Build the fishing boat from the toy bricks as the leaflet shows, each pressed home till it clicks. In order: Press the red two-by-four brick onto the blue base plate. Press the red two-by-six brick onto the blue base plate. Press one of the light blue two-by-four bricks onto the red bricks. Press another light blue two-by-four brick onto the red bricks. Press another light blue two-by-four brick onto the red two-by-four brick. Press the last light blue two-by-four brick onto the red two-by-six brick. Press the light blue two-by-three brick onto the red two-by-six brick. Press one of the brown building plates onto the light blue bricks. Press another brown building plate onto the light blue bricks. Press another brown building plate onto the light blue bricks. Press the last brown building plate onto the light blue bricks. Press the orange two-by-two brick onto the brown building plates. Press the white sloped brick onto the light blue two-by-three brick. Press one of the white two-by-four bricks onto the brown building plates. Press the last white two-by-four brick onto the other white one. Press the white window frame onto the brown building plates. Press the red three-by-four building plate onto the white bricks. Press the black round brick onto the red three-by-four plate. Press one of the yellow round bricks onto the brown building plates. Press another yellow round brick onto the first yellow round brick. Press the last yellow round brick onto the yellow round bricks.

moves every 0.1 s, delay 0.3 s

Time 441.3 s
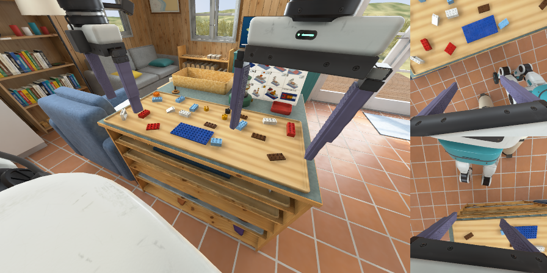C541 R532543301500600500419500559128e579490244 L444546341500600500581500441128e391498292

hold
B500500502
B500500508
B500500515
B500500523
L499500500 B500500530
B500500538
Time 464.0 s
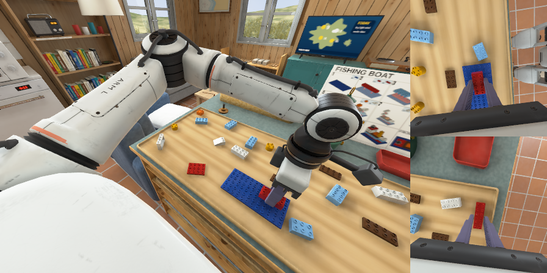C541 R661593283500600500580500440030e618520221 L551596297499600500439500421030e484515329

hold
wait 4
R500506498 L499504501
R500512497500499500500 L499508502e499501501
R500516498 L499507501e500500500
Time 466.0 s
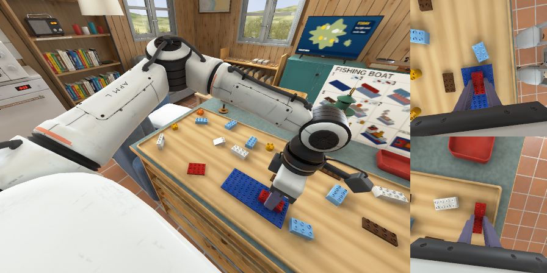C541 R661601282501600500581500441024e620524220 L551601298500600500438501422030e485518330

L499502500
L499501500
hold
hold
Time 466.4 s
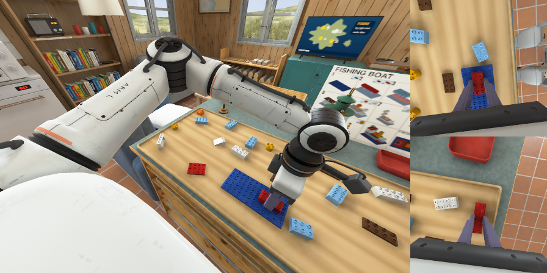C541 R661601282501600500581500441024e620524220 L551602298501600501438501421030e485518330

L500500500499500501511
hold
hold
L500501500500500500500
hold
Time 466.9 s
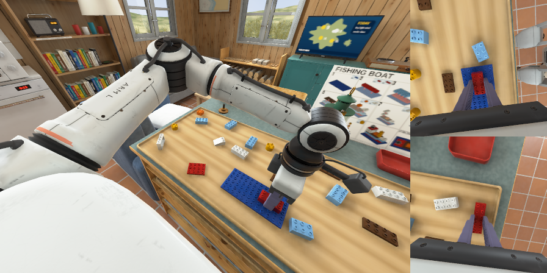C541 R661601282501600500581500441024e620524220 L551602298500600500438500422030e485518330

hold
R500497500 L500495500
R499488500 L500487500
R491479503500497500500 L499481505500497500504
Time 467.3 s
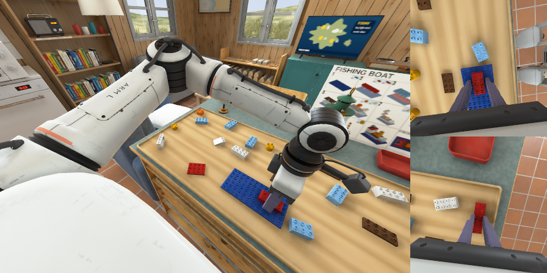C541 R661601282501600500581500441024e620524220 L551602298500600500438500422041e485518330

R477475505500492500500 L498480514501492499500
R464479508500487500500 L496485525501488499500e486490503
R454486511500483501500 L495493534501484499500e483494505
R449492512499482501500 L494498540501482499500e481499507
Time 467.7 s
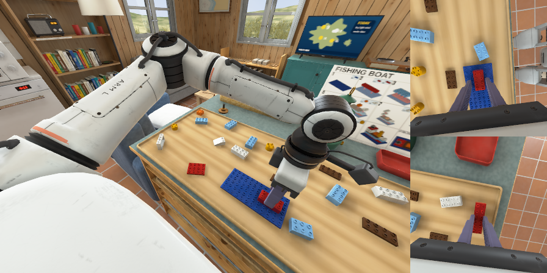C541 R658595283500600500583500444024e620522219 L550596299500600500441500419041e484516330

R447495512499482501500 L494499542501482499500e482501507
R446497513500481501500 L493500542501482499500e483501506
R446498513500481501500 L493500542501482498500
R447497512500482501500 L494500542501482498500
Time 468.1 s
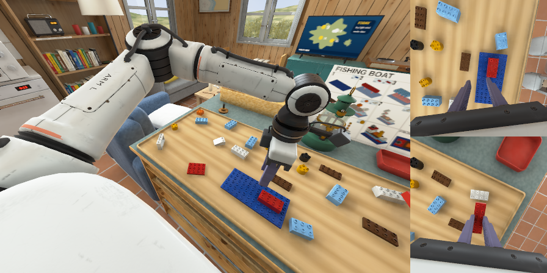C541 R637589288501600500594499466024e619515215 L548593315502600502462502407045e476514332

R447497512500482501500 L494500542501482498500
R447498512500481501500 L494500542501482498500
R447497512500481501500e489492517 L494500542501482498500
R447497512500482501500e486491521 L493500541501482498500
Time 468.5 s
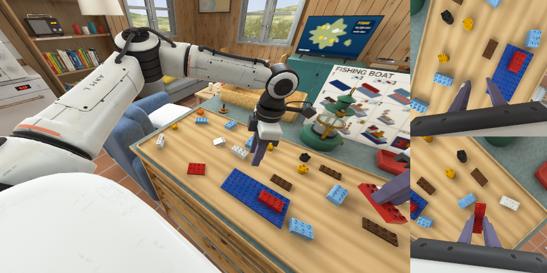C541 R614587293501600500600499494024e617511218 L545593333504600503490504401045e469515335

R446497513500482501500 L493499541501482498500
R447497513500482500500 L494499542501483498500
R447498512500482500500 L494500542501483498500e501501500
R447498512500481501500 L494500541501482498500e503502500
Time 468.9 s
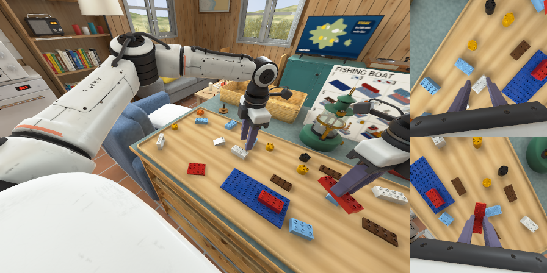C541 R590586298500600500597500523024e612508226 L542593352505600505518504402045e465517336

R447497512500481501500 L494499541501482497500e505505501
R447498512500482501500 L494500542500482497500
R447499512500482501500 L494499542500482497500
R449503512501482500500 L495499539501483498500
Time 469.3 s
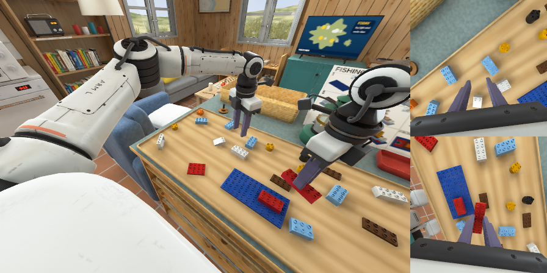C541 R566585304500600499586500550024e603507237 L539593371507600507544504410045e465519337

R452509511501482500500 L495500536501485498500
R462516509500486501500 L496500529501488498500
R478521505500493501500 L498500520501492499500
R492521502 L499500510501496499500
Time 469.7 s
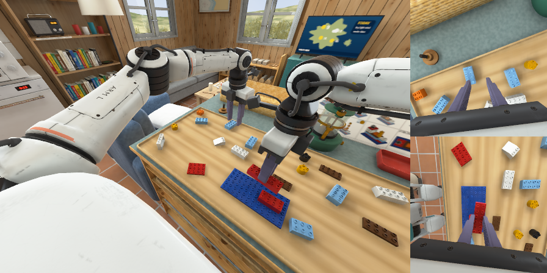C541 R543586309501600500569500572024e591507249 L536592388508599509566501425045e470523336

R498515501 L500499504
R500509500
Re499498500
hold
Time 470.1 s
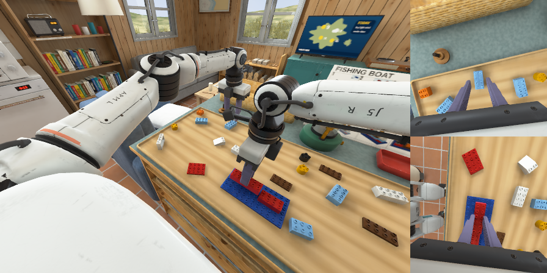C541 R534594311500600499562501579024e584512256 L535592396510599510574500433045e476526335

L500500500
hold
hold
hold
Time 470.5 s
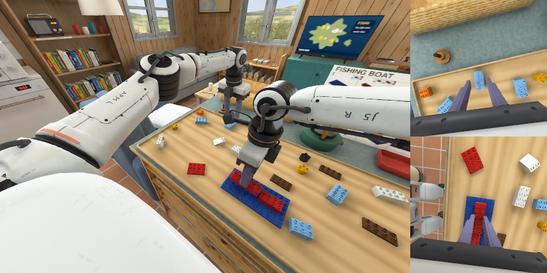C541 R535596310500600500562500579024e584512256 L535592396510599510574500432045e476526335

hold
R501504499 L500508499500501500500
R502507498 L500516499500502500500
R502507498 L500521499500502500500
R501504499 L500521499500502500500
R500502500 L500517500
R500501501 L500511499500501500470
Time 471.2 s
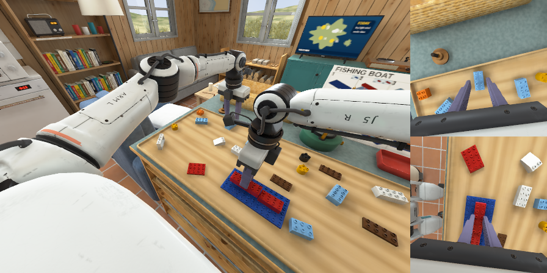C541 R535597310500600500562501579024e584513256 L535595396510599510573500431045e476528336

R499501500 L501505500
hold
hold
R500501500500499500500
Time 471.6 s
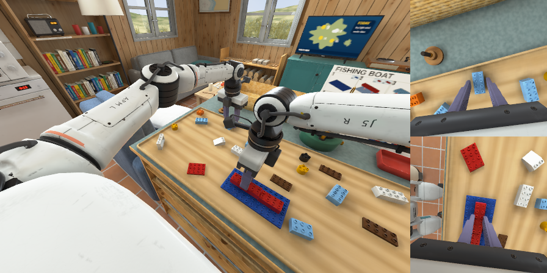C541 R535598310500600500562501579024e585514256 L535603395510599510571500430045e475531336

R500504500
R500508500500500500500
R500514499
R500520499
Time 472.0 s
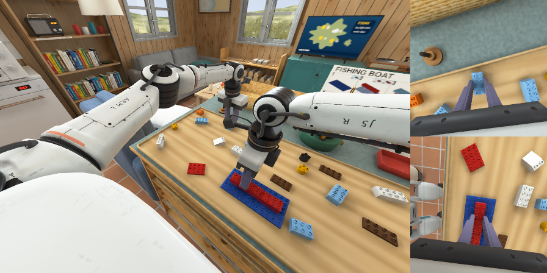C541 R535598310500600500561500579024e584514256 L535603396510599510571500430030e475532336

R501520500
R501517500
R501509500
R501502500
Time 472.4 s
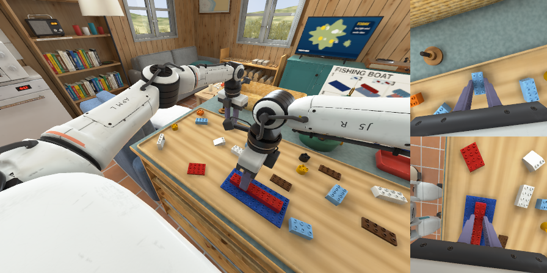C541 R535600311500600501562500579024e585514257 L536603396510599510571500430030e475532337

R500500500
hold
R500500500
hold
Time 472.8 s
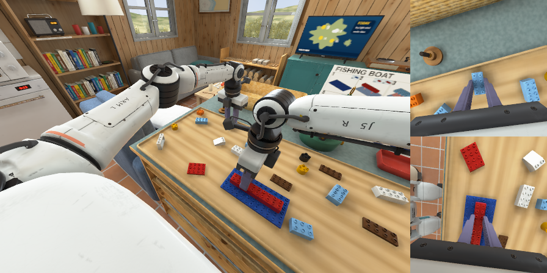C541 R535599310500600500562500579024e585514256 L535603395510599510571500430030e475531336

hold
hold
R500499500500500500510
R500499500500500500508
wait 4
R501499500
R503494499
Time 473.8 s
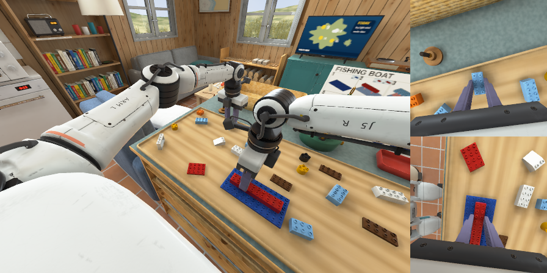C541 R535599310500600500562500579032e585514256 L535603395510599510571500430030e475531336

R509489499500501500540 L500499500
R524489498500503500540 L500492499
R538492496500504500540 L500485495e496488501
R547495495500505500535 L502482482500499500500e486481503
R551497495500506500500 L504483467e476477503
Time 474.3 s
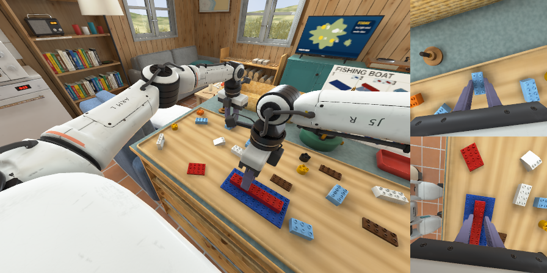C541 R537596310500600500562500578032e586513255 L535603395510599510571500430030e475531336

R552498495499507500500 L505487456499498500500e476480502
R552499494499507499500 L505491450e481484501
R552499495500506499500 L506494447499498501500
R552498495500506500500 L506495447
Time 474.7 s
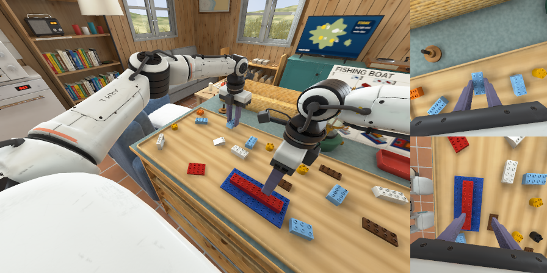C541 R556594308500600501568500573077e597512246 L536596388510599511572501430030e469524337

R552499495500506500500 L507496447499498500500
R551500495500506499500 L507496447e499487496
R547500495500506499500e510501486 L507496447499498500500
R541499496500505499500 L507496447499498500500
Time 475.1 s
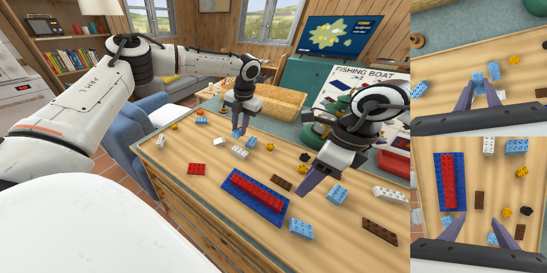C541 R579593306499600500575500566077e607513237 L539593365509599511574501432030e461517337

R529499498500503499500 L507496448499498500500
R518500498500502500500 L506496448
R508500499 L506496447499498500500
L506496448e519487490
